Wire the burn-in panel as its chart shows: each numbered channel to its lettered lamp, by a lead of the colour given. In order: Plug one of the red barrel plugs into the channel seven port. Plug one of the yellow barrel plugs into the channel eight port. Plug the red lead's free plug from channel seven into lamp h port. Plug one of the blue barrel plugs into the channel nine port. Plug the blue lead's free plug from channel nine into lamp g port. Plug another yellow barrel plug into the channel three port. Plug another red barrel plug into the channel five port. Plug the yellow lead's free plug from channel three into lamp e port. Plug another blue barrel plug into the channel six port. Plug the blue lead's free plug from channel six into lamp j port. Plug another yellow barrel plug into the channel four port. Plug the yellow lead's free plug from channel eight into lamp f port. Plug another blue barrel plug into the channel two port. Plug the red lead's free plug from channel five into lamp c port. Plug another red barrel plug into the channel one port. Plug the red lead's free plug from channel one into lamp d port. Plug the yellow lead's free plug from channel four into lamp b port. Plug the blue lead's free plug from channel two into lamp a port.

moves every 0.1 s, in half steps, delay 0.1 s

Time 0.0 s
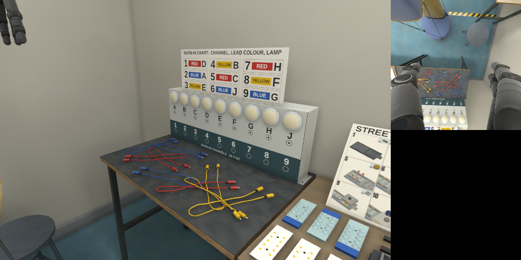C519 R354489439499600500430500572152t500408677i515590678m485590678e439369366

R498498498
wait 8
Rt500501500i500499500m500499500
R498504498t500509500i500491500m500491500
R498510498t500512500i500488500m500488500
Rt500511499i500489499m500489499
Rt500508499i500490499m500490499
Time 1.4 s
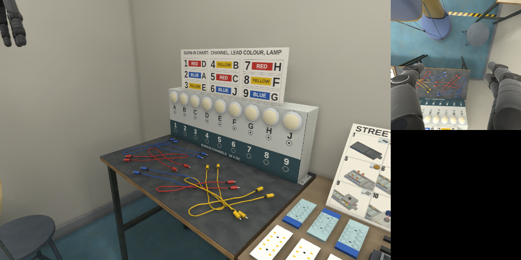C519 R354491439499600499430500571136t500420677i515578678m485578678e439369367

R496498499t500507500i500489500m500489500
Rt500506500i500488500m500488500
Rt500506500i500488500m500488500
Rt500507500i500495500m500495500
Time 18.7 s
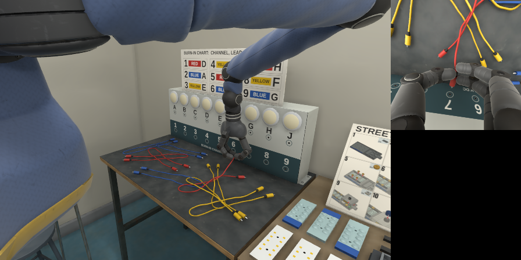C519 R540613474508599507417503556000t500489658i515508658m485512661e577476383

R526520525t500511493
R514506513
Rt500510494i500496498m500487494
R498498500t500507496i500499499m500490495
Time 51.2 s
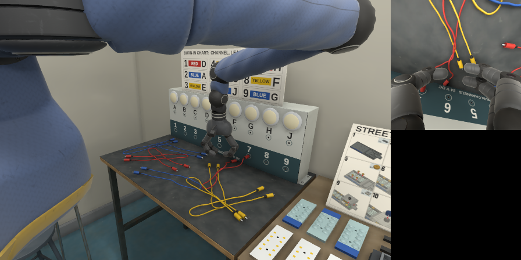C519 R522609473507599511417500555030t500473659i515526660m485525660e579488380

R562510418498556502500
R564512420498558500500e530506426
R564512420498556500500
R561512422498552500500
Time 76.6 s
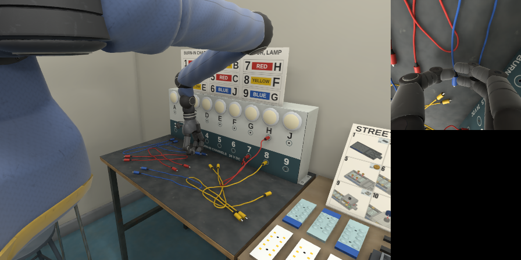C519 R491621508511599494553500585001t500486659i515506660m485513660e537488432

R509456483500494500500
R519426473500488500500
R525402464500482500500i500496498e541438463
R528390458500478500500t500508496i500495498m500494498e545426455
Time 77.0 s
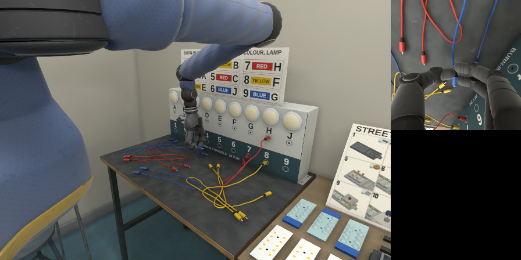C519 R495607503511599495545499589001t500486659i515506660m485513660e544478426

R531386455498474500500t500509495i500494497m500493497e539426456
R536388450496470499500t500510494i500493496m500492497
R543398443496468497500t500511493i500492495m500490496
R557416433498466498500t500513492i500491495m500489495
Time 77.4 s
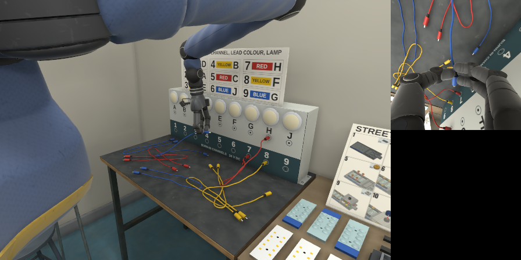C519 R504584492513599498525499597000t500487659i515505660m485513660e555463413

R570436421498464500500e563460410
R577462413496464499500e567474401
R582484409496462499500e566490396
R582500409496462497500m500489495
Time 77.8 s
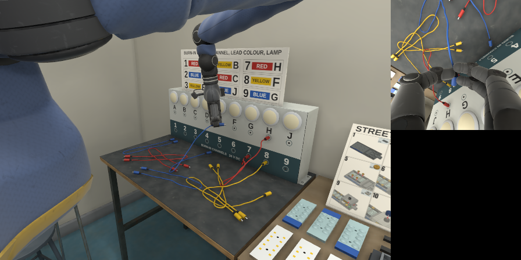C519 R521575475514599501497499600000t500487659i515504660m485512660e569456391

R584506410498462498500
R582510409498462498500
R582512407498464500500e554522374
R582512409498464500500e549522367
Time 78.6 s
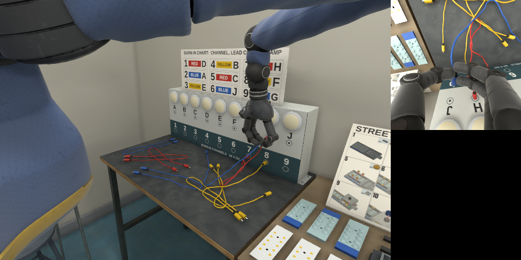C519 R558585439513599509446499584000t500487659i515504660m485512660e590468338

R561592499500474498500e505536483
R547602523500476498500
R535602533500480498500
R533582532502488498500e498542530
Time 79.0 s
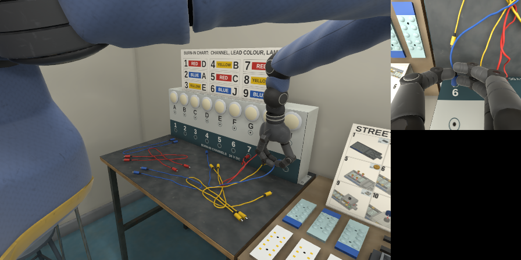C519 R570607441512599510432501573000t500487659i515504659m485512660e590475339

R533554532e500544524
R524528525
R511510516
R502502509i500492495
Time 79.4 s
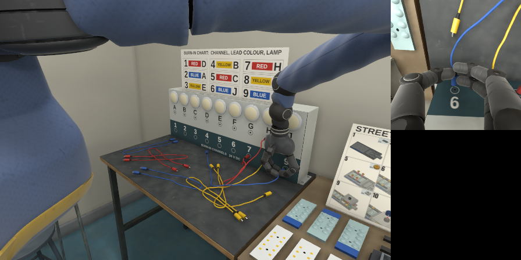C519 R576616446512599511431500572000t500487659i515503659m485512660e590481343

Rt500509494i500495497m500492497
Rt500507496i500497498m500494498
hold
hold
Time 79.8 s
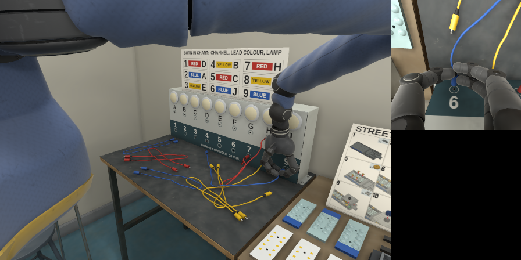C519 R576616447512599512431500572000t500487660i515504659m485512660e590481343

R505498507498492500500
R510498512498486502500
R512500512498490502500
R510500510
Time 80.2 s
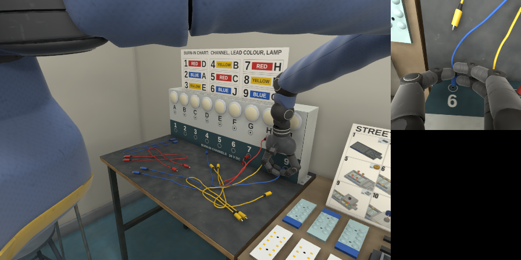C519 R578617450510599511426500567000t500487660i515504659m485512660e590481345

R506498509
R505496507
R503494505t500508495i500495498m500494497
Rt500510494i500494497m500493497
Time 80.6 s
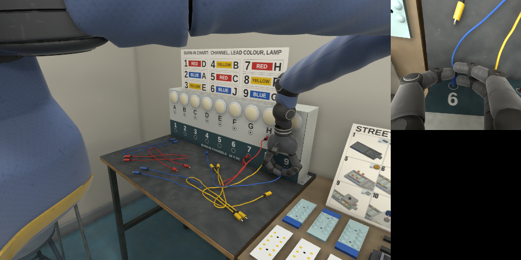C519 R579617450510599511426500567000t500487660i515504660m485512660e590481346

Rt500511493i500493496m500492496
Rt500512492m500491495
Rt500513492i500492495m500490495
Rt500514491i500491495m500489495
R501496504
R503496507502498498500
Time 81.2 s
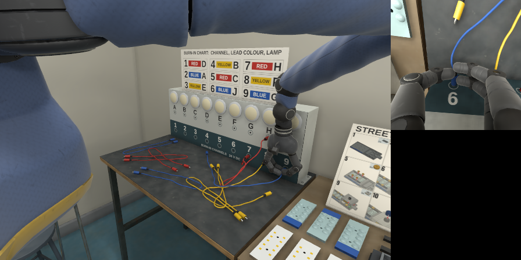C519 R579617451510599511426500567000t500487660i515503659m485512660e590481346

R506496509503498496500
R510496512
R510494514
R506496509
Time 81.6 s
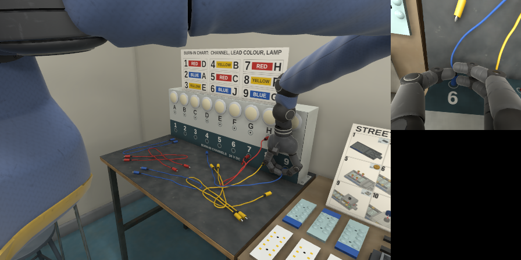C519 R580617452511599512425501566000t500487660i515503659m485512660e589481347

hold
R501494504
R498494502
hold
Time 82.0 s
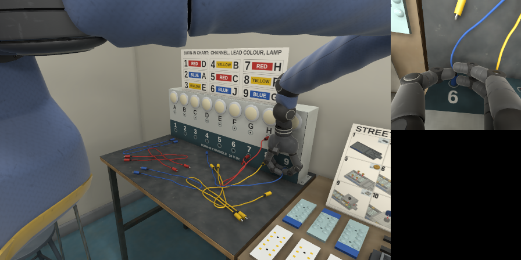C519 R580617451512599512425501566000t500487660i515503659m485511660e590481346

hold
R498494502t500512492i500493496m500491495
Rt500504495i500502498m500497497
Rt500496498i500512500m500505499
Rt500493499i500515501m500507500
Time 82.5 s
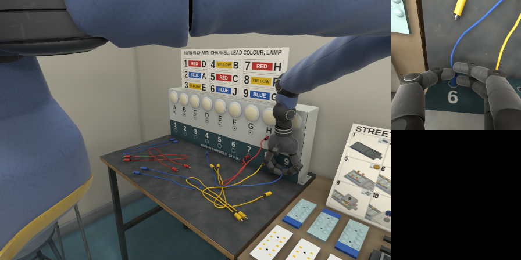C519 R580617451511599512425501566001t500486659i515506659m485512659e590481346

Rt500493500i500515502m500508501
Rt500494500i500508501m500505501
Rt500498500i500503500m500502500
Ri500499500
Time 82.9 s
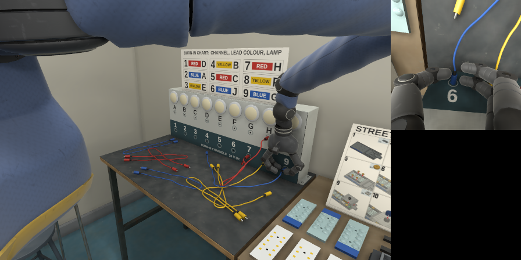C519 R580617452511599512425501566018t500479658i515520660m485519660e590481346

R488492488t500494500i500506500m500506500
R471484470
R451464456e505486462
R438440448
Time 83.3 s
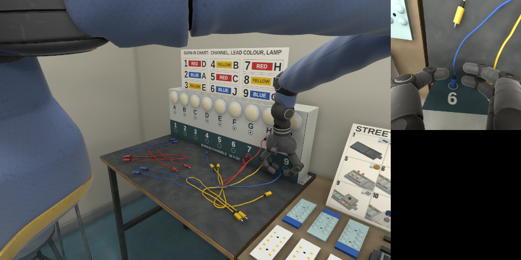C519 R575613447512599512425501566029t500473659i515525660m485524660e590480341

R435414455500498500500m500501500
R442394471498496500500
R433402500498492502500e497464506
R413430529496488501500
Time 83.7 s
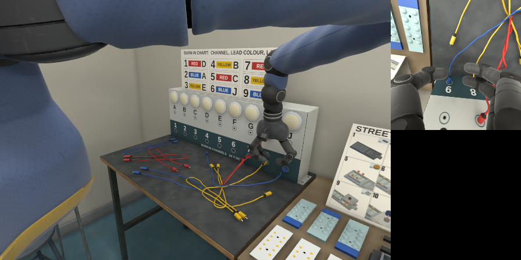C519 R559592441511598514422500563031t500472658i515526660m485525660e591474335

R404462559496484501500
R405484582498480502500
R414504592498480502500e469488622
R416522592498478502500e465496622
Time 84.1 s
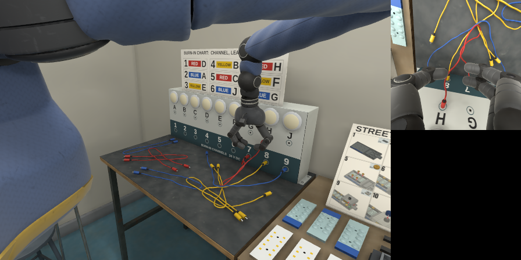C519 R540591459509599512414501551031t500472658i515526660m485525660e586469358

R418536591500478502500e462512615
R422542589500478502500e460520608
R422544589500476502500e454522607
R420546589500476502500e450526603
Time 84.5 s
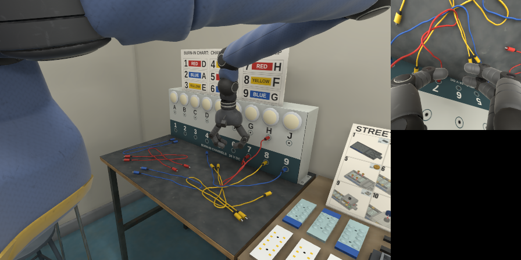C519 R523601479505599512407501536031t500472658i515526660m485525660e576471384

R422546589500478500500e445530602
R426546592502480500500e439530599
R435546598502482500500
R450546603502484502500
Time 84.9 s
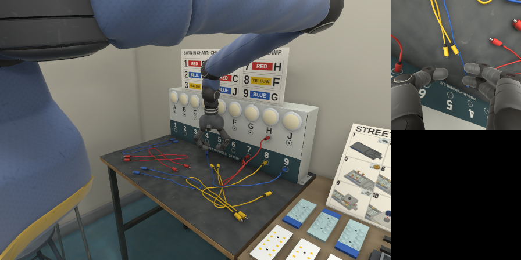C519 R509611497504599511403501523031t500472658i515526660m485525660e562477406

R472538596502488500500
R494532576502492500500
R506520554502494500500e471516533
R509510530e484510521
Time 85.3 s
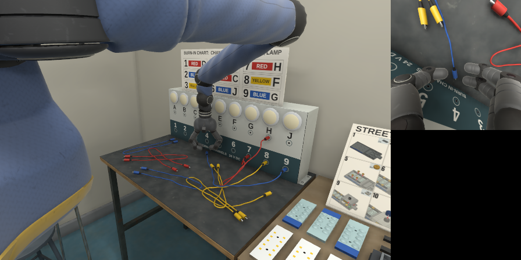C519 R506619515502599511401500516031t500472658i515526660m485525660e552483419

R506500513
hold
hold
hold
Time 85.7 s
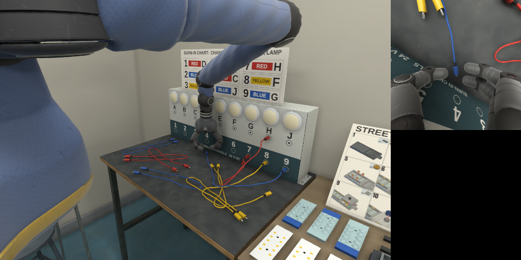C519 R507619516502599512401500516031t500472658i515526660m485525660e551483419

hold
R481488480
R467478459500502500500
R464466430502506498500
R473460405500514498500e541480455
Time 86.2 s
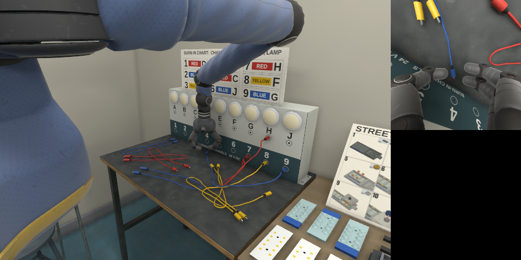C519 R502615508503599513402500518031t500472658i515526660m485525660e555481415

R503456397500522500500e550474440
R535456401500528500500
R560458405500534500500
R573454412500536500500
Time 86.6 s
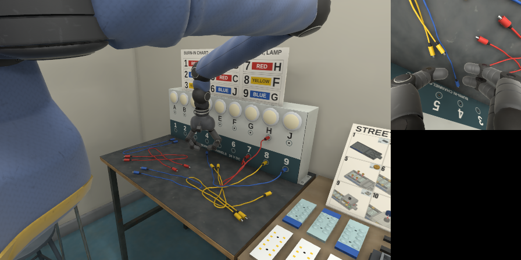C519 R506607489505599514406500534031t500472658i515526660m485525660e567476399

R580456417500536500500e556482407
R583458426498536500500e547480413
R592468452498536498500e536492429
R597490479498532498500e526504446
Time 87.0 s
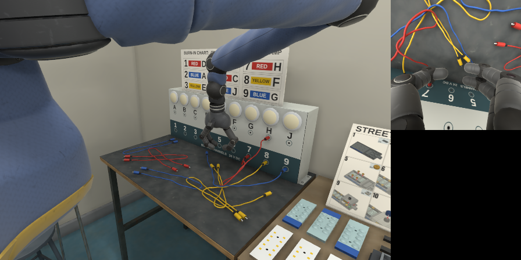C519 R524598473509599513418500558031t500472658i515526660m485525660e578472380

R582534507498522498500e512522480
R560572525e498538512
R548564535500504498500
R542532538
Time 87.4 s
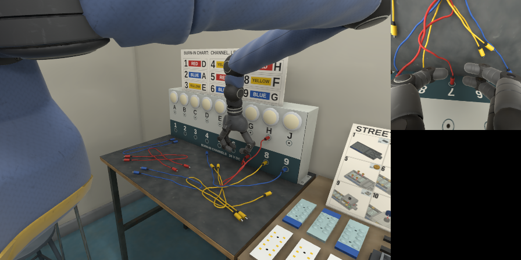C519 R542609476511599511427501568031t500472658i515526660m485525660e579477380

R527506527
R514498515
hold
R500498500
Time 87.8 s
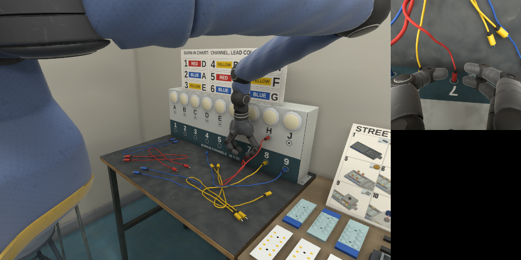C519 R546610480511599511427500569031t500472658i515526660m485525660e578478381

hold
hold
R502510502498500500500t500505500i500495500m500496500
R507524507t500506500m500495500
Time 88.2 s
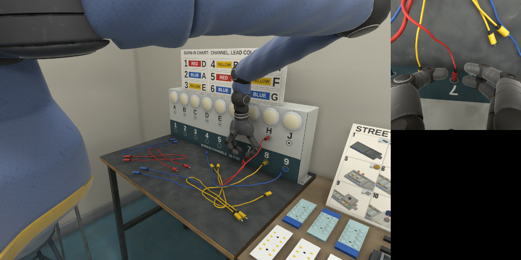C519 R547611480511599511427500569030t500473658i515526660m485525660e578479382

R507526507i500495500m500495500
R505520507t500503500i500496500m500496500
R501510504t500499500i500499500m500499500
R500504502t500501499i500497499m500497499
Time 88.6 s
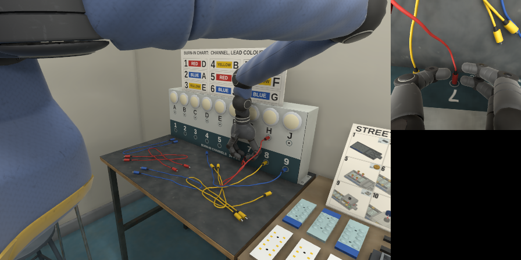C519 R549617482511599510427501569019t500478659i515520660m485520660e577482384

Rt500499500i500499500m500499500
Rt500503499i500496499m500497499
Rt500503500i500497500m500497500
Rt500505500i500495500m500495500
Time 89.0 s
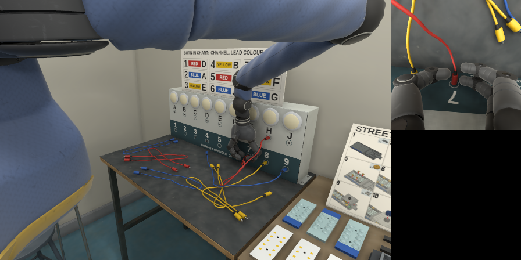C519 R549617482511599510427501569016t500479658i515517660m485518660e577482384

Rt500504501i500496501
Rt500504500i500495500m500495500
Rt500504500i500495500m500495500
Rt500504500i500495500m500495500
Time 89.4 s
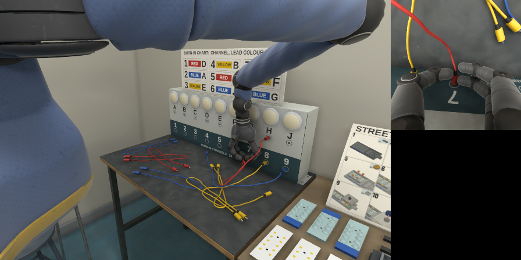C519 R549617482511599510427501569006t500484658i515512660m485513660e577482384

Rt500499500i500495500m500501500
Rt500502498i500499499m500497498
R498498498t500505496i500498498m500495497
Rt500510495i500495496m500491496
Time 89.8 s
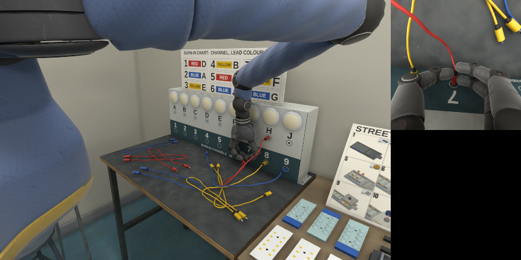C519 R549617482511599510427501568003t500485658i515508659m485513660e577482384

Ri500495497
hold
Ri500496498
Rm500490496
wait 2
R500498502500500502500
R501498504e497498506
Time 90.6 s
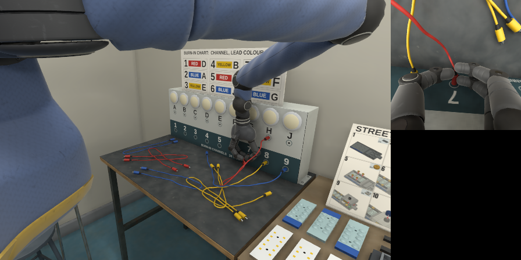C519 R549617482511599510427501568001t500486659i515506658m485512660e577482384

R505496505
R507496507
R507496507
hold
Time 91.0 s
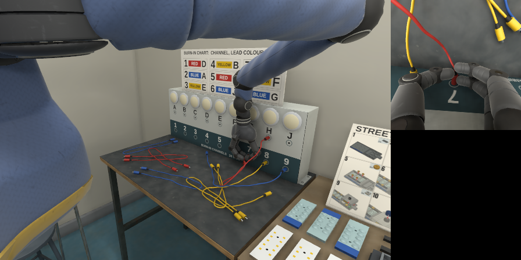C519 R549617483510599510427501568001t500486659i515506658m485512660e576482384

R502496500
R498496498
R496498497
hold
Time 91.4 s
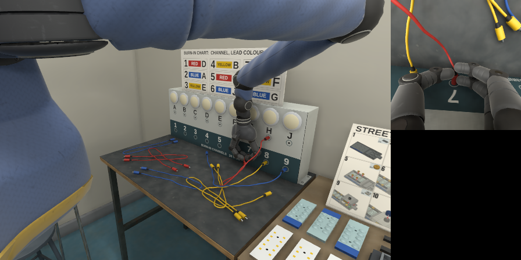C519 R549617483510599510427500568001t500485659i515506658m485512660e577482384

hold
R498496498t500509494
Rt500506496i500500499m500495498
Rt500499498i500508501m500502499
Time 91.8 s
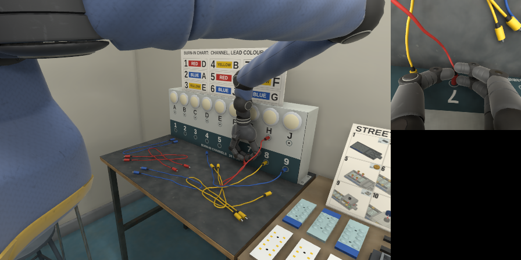C519 R549617483510599510427500568001t500485659i515506658m485512660e577481384

Rt500495499i500512502m500506500
Rt500494500i500512502m500507500
Rt500494500m500507500
Rt500498500i500503500m500503500
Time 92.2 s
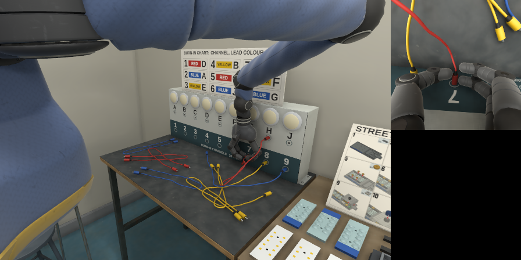C519 R549617483510599510427500568016t500480659i515518660m485518660e577482384

hold
R495496495t500497500i500503500m500503500
R481488482t500493500i500507500m500506500
R463476467
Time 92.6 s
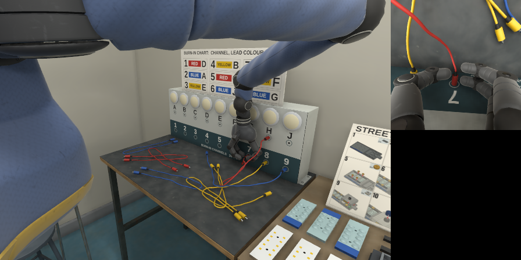C519 R548616481510599510427501568022t500477658i515521660m485522660e577481383

R446456453
R438434450500498500500e511470476
R438416462500494500500e505460485
R436414482498488500500e498460498
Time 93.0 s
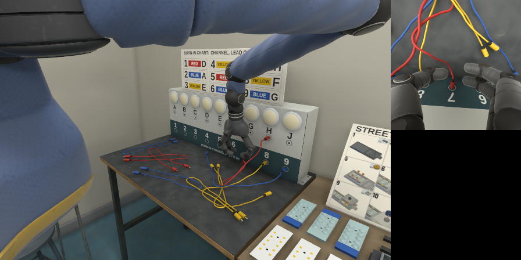C519 R536604472510599512426500567031t500472658i515526660m485525660e579475378

R424458512496478501500e481484537
R413508543496470501500e467504569
R414538567498464502500e453518591
R424544580498462502500e449522590
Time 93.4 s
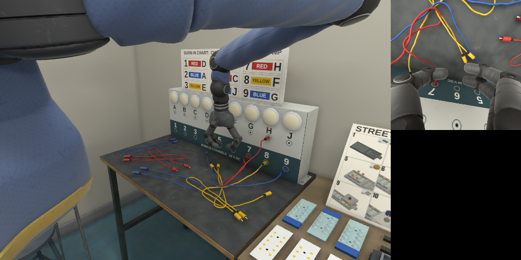C519 R519603480507599512414501550031t500472658i515526660m485525660e573474391

R433540587500462502500
R441542589500464502500
R458542594500466500500
R474540597502470500500e442526573
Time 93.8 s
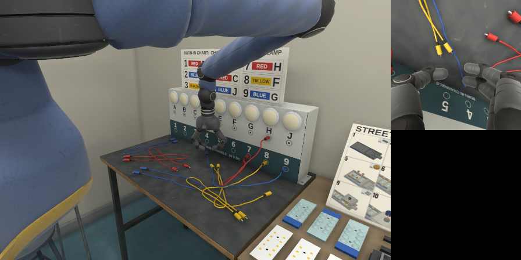C519 R507612499503599511403501525031t500472658i515526660m485525660e560479409

R493532584502478500500
R506522564502486500500
R510516536
R507504518
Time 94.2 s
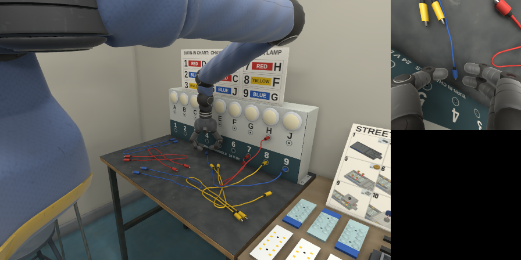C519 R507619514502599511401500514031t500472658i515526660m485525660e552482418

R503500507
hold
hold
hold
R498522498t500505500i500496500m500496500
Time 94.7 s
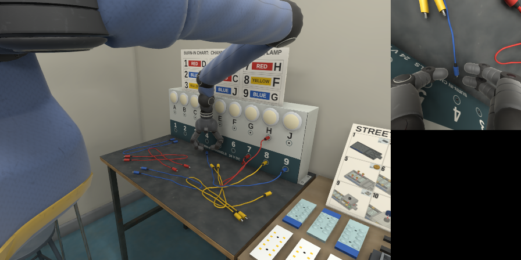C519 R507619515502599512401500514031t500472658i515526660m485525660e552483419

R500544498t500506500i500495500m500495500
R500546498i500495500
R500530500t500503500i500496500m500496500
R496518497t500499500i500499500m500499500
